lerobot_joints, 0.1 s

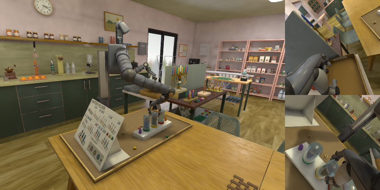R joints 13 67 -30 79 92 -101 -144, 317 -486 906, 0 0 -100, -80 60 0, 49, tips 16 14 124, 24 78 126, 6 78 126, -10 40 66, -21 39 59. L joints 4 32 12 117 51 -88 -21, 460 320 1018, 0 0 -100, -86 51 0, 28, tips 16 -17 107, 16 -77 108, 6 -44 74, -10 -40 66, -21 -39 59. Torso joints 838. Base. Camera 55 -1550 1361, 14 95 -27, 99 -14 3
{"right_j1.pos": 12.9, "right_j2.pos": 67.0, "right_j3.pos": -30.1, "right_j4.pos": 79.4, "right_j5.pos": 92.0, "right_j6.pos": -101.0, "right_j7.pos": -143.6, "right_grip.pos": 51, "right_thumb_x.pos": 16.0, "right_thumb_y.pos": 14.1, "right_thumb_z.pos": 124.5, "right_index_x.pos": 23.8, "right_index_y.pos": 78.4, "right_index_z.pos": 125.6, "right_middle_x.pos": 6.1, "right_middle_y.pos": 78.2, "right_middle_z.pos": 125.9, "right_ring_x.pos": -9.9, "right_ring_y.pos": 40.5, "right_ring_z.pos": 66.1, "right_little_x.pos": -21.2, "right_little_y.pos": 38.8, "right_little_z.pos": 59.5, "left_j1.pos": 3.6, "left_j2.pos": 31.8, "left_j3.pos": 11.5, "left_j4.pos": 116.7, "left_j5.pos": 51.2, "left_j6.pos": -87.9, "left_j7.pos": -20.8, "left_grip.pos": 29, "left_thumb_x.pos": 16.4, "left_thumb_y.pos": -17.1, "left_thumb_z.pos": 106.5, "left_index_x.pos": 16.1, "left_index_y.pos": -77.2, "left_index_z.pos": 107.7, "left_middle_x.pos": 6.2, "left_middle_y.pos": -43.5, "left_middle_z.pos": 74.1, "left_ring_x.pos": -9.8, "left_ring_y.pos": -40.5, "left_ring_z.pos": 66.1, "left_little_x.pos": -21.0, "left_little_y.pos": -39.3, "left_little_z.pos": 59.4, "t1.pos": 838.4, "forward.pos": 0.0, "left.pos": 0.0, "turn_left.pos": 0.0}

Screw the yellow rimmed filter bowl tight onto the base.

{"right_j1.pos": 12.2, "right_j2.pos": 67.2, "right_j3.pos": -29.4, "right_j4.pos": 79.1, "right_j5.pos": 93.1, "right_j6.pos": -100.1, "right_j7.pos": -142.0, "right_grip.pos": 48, "right_thumb_x.pos": 14.8, "right_thumb_y.pos": 15.2, "right_thumb_z.pos": 124.5, "right_index_x.pos": 23.9, "right_index_y.pos": 74.3, "right_index_z.pos": 125.6, "right_middle_x.pos": 6.1, "right_middle_y.pos": 76.2, "right_middle_z.pos": 125.5, "right_ring_x.pos": -10.0, "right_ring_y.pos": 40.6, "right_ring_z.pos": 65.3, "right_little_x.pos": -21.1, "right_little_y.pos": 39.3, "right_little_z.pos": 59.2, "left_j1.pos": 3.7, "left_j2.pos": 31.8, "left_j3.pos": 11.5, "left_j4.pos": 116.7, "left_j5.pos": 51.2, "left_j6.pos": -87.9, "left_j7.pos": -20.8, "left_grip.pos": 29, "left_thumb_x.pos": 16.4, "left_thumb_y.pos": -16.7, "left_thumb_z.pos": 106.3, "left_index_x.pos": 15.9, "left_index_y.pos": -76.5, "left_index_z.pos": 107.4, "left_middle_x.pos": 6.3, "left_middle_y.pos": -43.5, "left_middle_z.pos": 73.6, "left_ring_x.pos": -9.8, "left_ring_y.pos": -40.6, "left_ring_z.pos": 65.6, "left_little_x.pos": -20.7, "left_little_y.pos": -39.3, "left_little_z.pos": 59.3, "t1.pos": 838.4, "forward.pos": 0.0, "left.pos": 0.0, "turn_left.pos": 0.0}
